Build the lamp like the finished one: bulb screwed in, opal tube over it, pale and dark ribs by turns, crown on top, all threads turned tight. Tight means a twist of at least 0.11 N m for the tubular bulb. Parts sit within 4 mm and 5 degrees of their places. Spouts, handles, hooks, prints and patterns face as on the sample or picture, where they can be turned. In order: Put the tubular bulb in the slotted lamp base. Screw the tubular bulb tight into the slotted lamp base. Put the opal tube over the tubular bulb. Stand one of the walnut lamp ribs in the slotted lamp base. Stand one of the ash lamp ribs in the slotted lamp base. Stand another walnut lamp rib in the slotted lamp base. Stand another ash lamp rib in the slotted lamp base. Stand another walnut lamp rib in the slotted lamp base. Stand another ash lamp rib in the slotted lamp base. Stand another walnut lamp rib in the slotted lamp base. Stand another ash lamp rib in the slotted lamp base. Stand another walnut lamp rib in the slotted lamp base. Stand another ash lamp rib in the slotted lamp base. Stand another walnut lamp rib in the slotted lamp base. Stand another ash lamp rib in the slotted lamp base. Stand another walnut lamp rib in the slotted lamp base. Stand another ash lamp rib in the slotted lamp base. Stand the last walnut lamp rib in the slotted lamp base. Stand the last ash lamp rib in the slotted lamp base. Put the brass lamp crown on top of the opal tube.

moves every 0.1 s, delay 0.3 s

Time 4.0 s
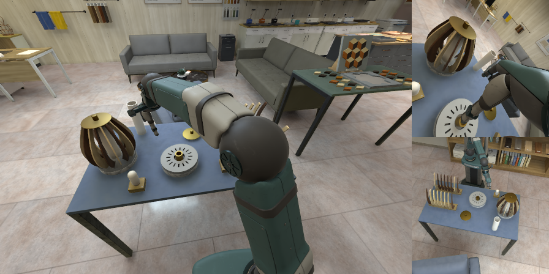C542 R444602382500600500438500579072t515488623i516605624m506544574e519545292

R501478500e500478500
R501480500e500478500
R500479500e500478500
R500477500e500478500
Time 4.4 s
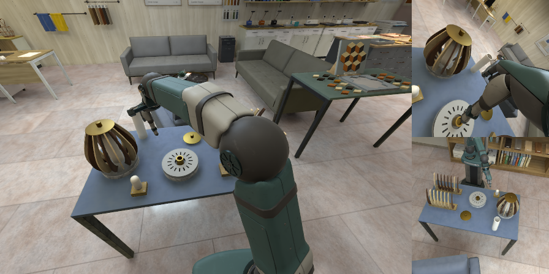C542 R444602382500600500438500579072t515488623i516605624m506544574e519545292

R500478500e500478500
R500478500e500478500
R500479500e500478500
R500477500e500478500
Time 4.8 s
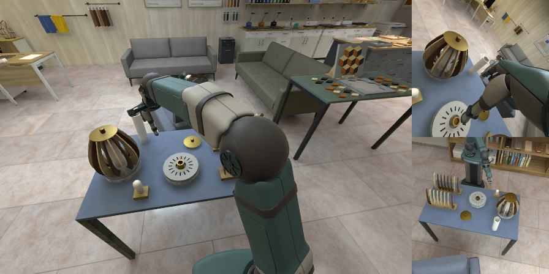C542 R444602382500600500438500579072t515488623i516605624m506544574e519545292

R500478500e500478500
R500477500e500478500
R501479500e500478500
R501479500e500478500
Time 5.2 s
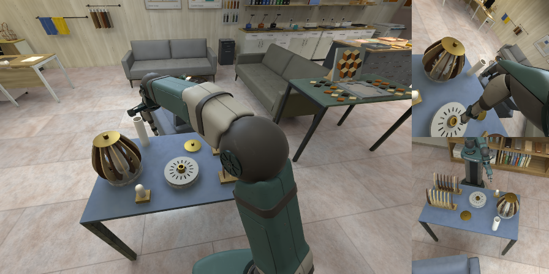C542 R444602382500600500438500579072t515488623i516605624m506544574e519545292

R500478500e500478500
R500478500e500478500
R500478500e500478500
R500477500e500478500
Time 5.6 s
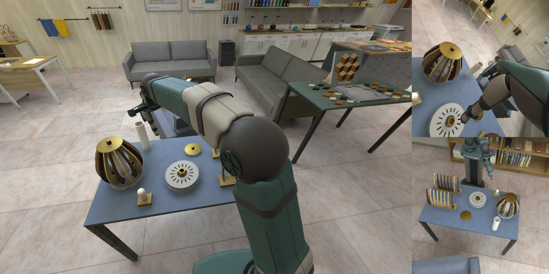C542 R444603382500600500438500579072t515488623i516605624m506544574e519545292

R500478500e500478500
R500479500e500478500
R500479500e500478500
R501477500e500478500
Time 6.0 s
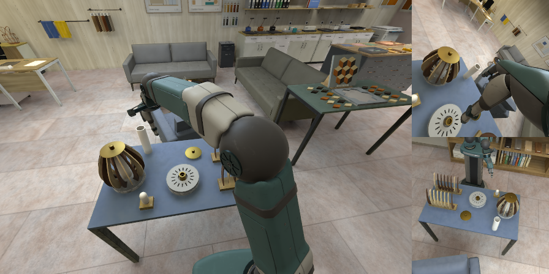C542 R444602382500600500438500579072t515488623i516605624m506544574e519545292

R501478500e500478500
R500477500e500478500
R500478500e500478500
R500478500e500478500
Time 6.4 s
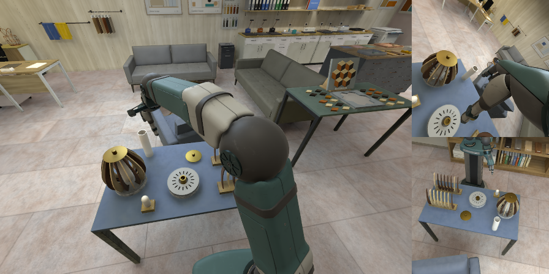C542 R444602382500600500438500579072t515488623i516605624m506544574e519545292

R500479500e500478500
R500478500e500478500
R500478500e500478500
R500479500e500478500
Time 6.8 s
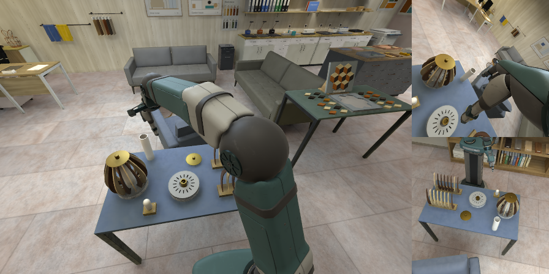C542 R444602382500600500438500579072t515488623i516605624m506544574e519545292

R501482499e500478500
R501485500e500480500
R500489500e500486500
R500492500e500492500
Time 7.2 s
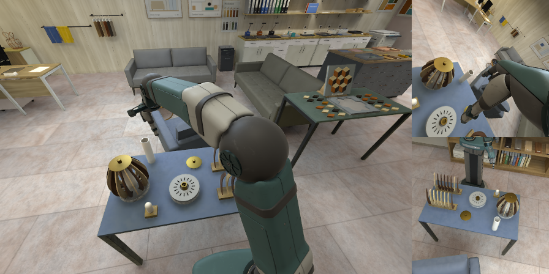C542 R444603382500600500438500579072t515488623i516605624m506544574e519545292

Re500496500
hold
hold
hold
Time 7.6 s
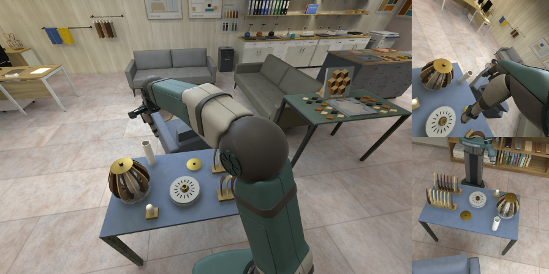C542 R444604382500600500438500579072t515488623i516605624m506544574e519544292

B500500502
B500500509
B500500519
B500500529
R499499499 B500500537
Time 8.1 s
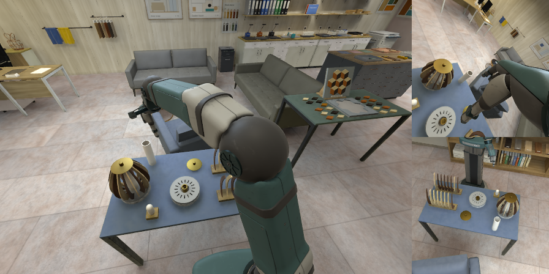C542 R444604382500600500438500579072t515488623i516605624m506544574e519544292

B500500545
B500500553
R500500500 B500500560
R499500499 B500500566
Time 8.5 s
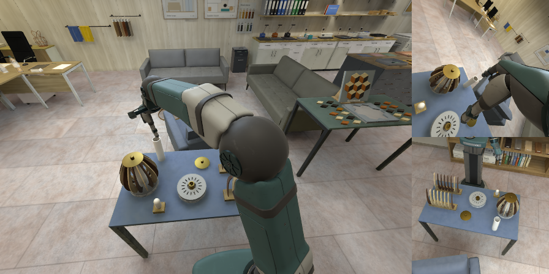C542 R444604382500600500438500579072t515488623i516605624m506544574e520544293

B500500572
B500500577
B500500581
B500500583
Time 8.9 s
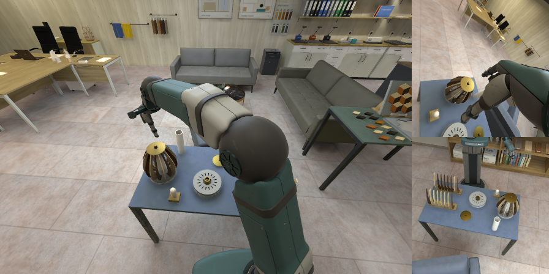C542 R443604382500600500438500579072t515488623i516605624m506544574e520544293

B500500584
B500500585
B500500584
B500500582
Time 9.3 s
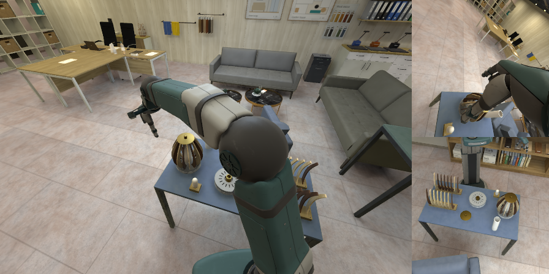C542 R443604382500600500438500579072t515488623i516605624m506544574e521544293

B500500579
B500500576
B500500572
B500500566
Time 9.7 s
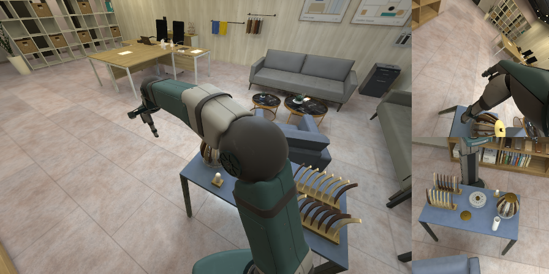C542 R443604382500600500438500579072t515488623i516605624m506544574e521544293

B500500559
B500500552
B500500544
B500500536
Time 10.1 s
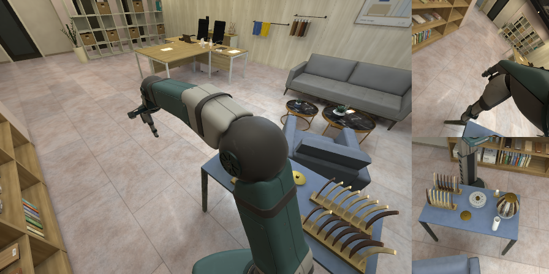C542 R443604382500600500438500579072t515488623i516605624m506544574e520544293

R501500500 B500500526
R501500501 B500500517
R502499501
R501500501 B504500496
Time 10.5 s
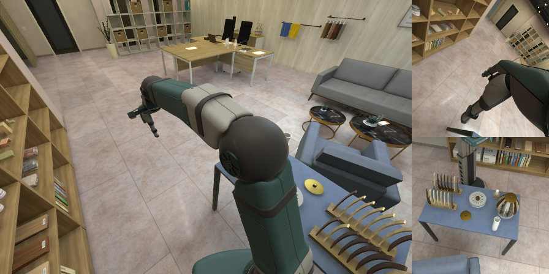C542 R443604382500600500438500579072t515488623i516605624m506544574e520544293

B514500482
B526499466
R501501505 B537498451
R502501505 B545498440
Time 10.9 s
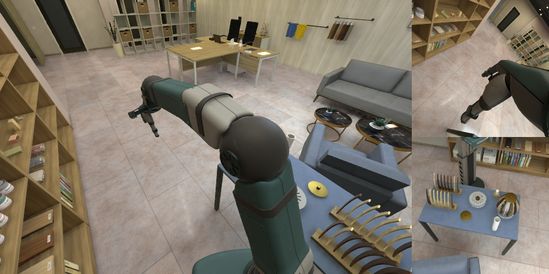C542 R444604382500600500438500579072t515488623i516605624m506544574e519544292

B551497434
R501500500 B555496428
R501500501 B557496425
B556496429
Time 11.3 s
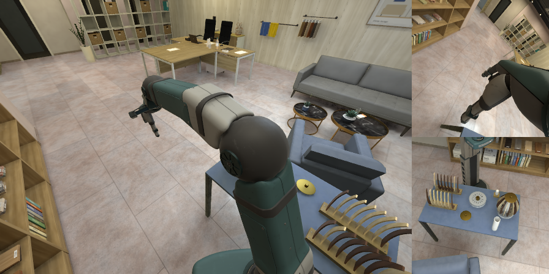C542 R444604382500600500439500579072t515488623i516605624m506544574e519544289

B552497434
B544497443
B536498453
R500499497 B525499467
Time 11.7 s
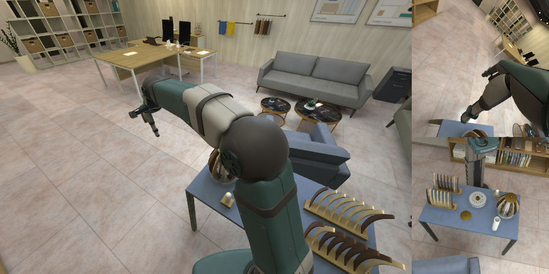C542 R444605382500600500439500579072t515488623i516605624m506544574e519544288

B514499483
hold
R499498496
hold
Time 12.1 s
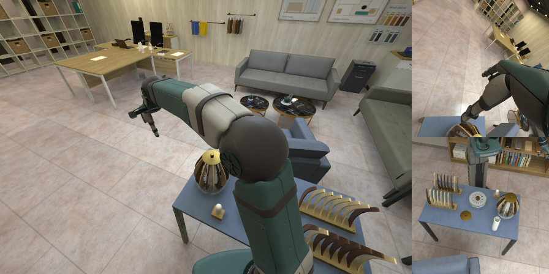C542 R444605382500600499438500579072t515488623i516605624m506544574e519544290

hold
hold
R501500500
hold
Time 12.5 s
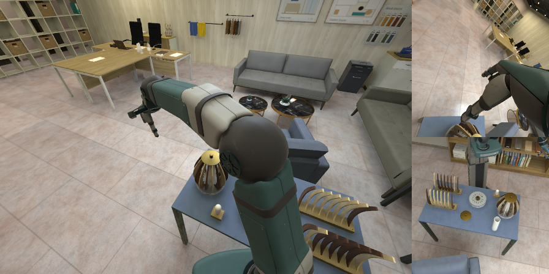C542 R444604382500600500438500579072t515488623i516605624m506544574e519544293

hold
hold
R502502500t500505501i499495501
R505504499t500512501i499489501
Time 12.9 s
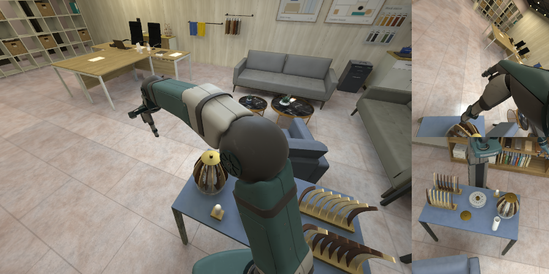C542 R444604382500600500438500579072t515488623i516605624m506544574e519544292

R509510498500501500500t500513501i500487501
R512517497500502501500t500513500i500487500
R516526496500502501500t500512500i500489500
R520533495500502500500i500491501
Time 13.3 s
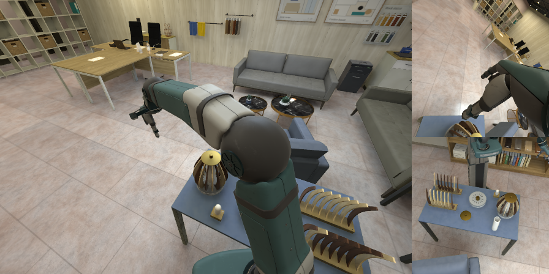C542 R445606382500600500439500579059t515496624i515597625m506544574e520544292

R524540494500503500500i500496500
R527545494500504501500t500510500i501490500m500500499
R529548492500504500500t499500500i500501500m500500501
R530549491500504500500t500499500i500502500m500500501
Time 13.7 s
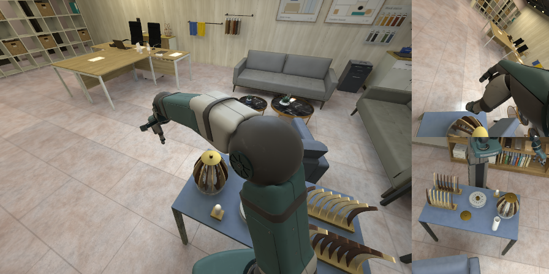C542 R452617380499600500441500581040t515509624i515584626m506544574e523542290

R530549491501504500500
R530549491501504500500
R531548491500504500500
R531548490500504500500
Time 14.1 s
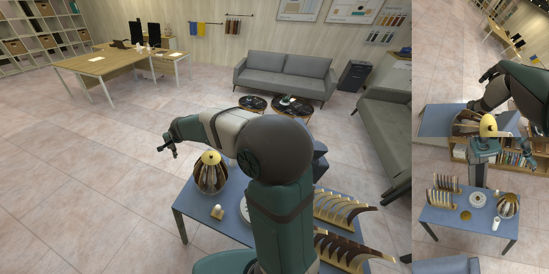C542 R464638376499600500446499584037t515511624i515583626m506544575e525542289

R531548490500505500500
R531548489500505500500
R532548489500505499500
R532547489500505499500
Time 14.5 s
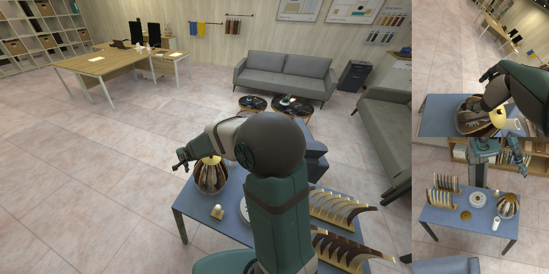C542 R476658372498600501452498587038t515510624i515583625m506544575e525543293

R532547489500505499500
R532547488500506500500
R532547488500506500500
R532547488500506499500
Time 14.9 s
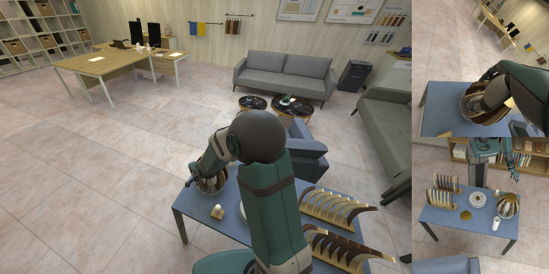C542 R489678367499600501458498591038t515510624i515583625m506544575e524548302

R531547488499506499500
R531547487499506499500
R531547487500506500500
R529546487500506500500
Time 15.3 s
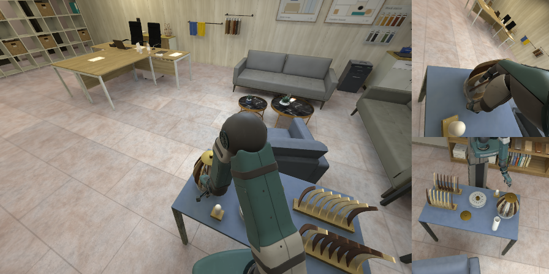C542 R502698362499600501466499594038t515510624i515583625m506544575e522558316

R525542490500506500500
R521537492500505500500
R515531494500503499500
R510525495500502499500
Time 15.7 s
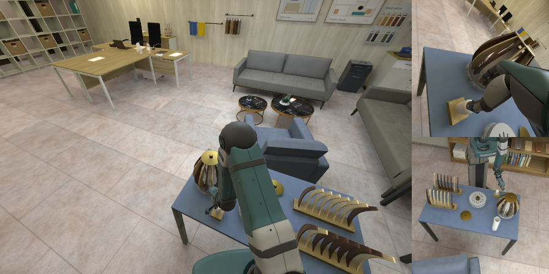C542 R514718356499600500474500597038t515510624i515583625m506544575e524575331

R506517498
R503510499
R501504500
hold
